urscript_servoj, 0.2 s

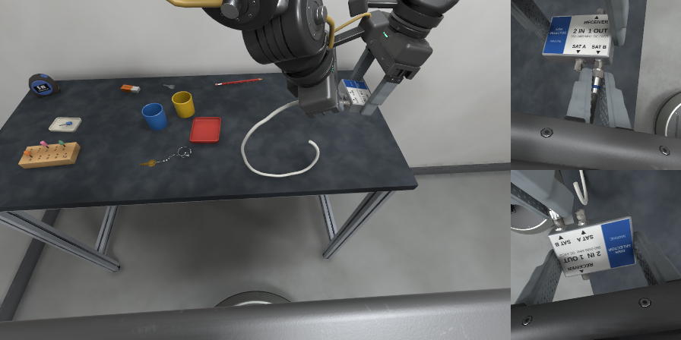R joints 127 38 -112 110 -70 33 74, 490 -228 1045, -1 22 -98, 100 0 -1, 74. L joints 117 -1 -96 105 -49 -5 -79, 463 -171 1050, 28 -57 -77, -92 7 -38, 10. Torso joints 658. Camera 121 -4 1342, 57 -3 -82, -6 -100 0
servoj([2.2229, 0.6700, -1.9482, 1.9132, -1.2180, 0.5694, 1.2926]) # right
rq_move(83) # right
servoj([2.0390, -0.0240, -1.6745, 1.8245, -0.8539, -0.0796, -1.3729]) # left
rq_move(231) # left
set_torso([0.658])

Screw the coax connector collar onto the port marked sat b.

servoj([2.2230, 0.6722, -1.9467, 1.9167, -1.2160, 0.5627, 1.3015]) # right
rq_move(105) # right
servoj([2.0851, -0.0655, -1.7365, 1.9768, -0.8565, -0.4214, -1.4451]) # left
rq_move(254) # left
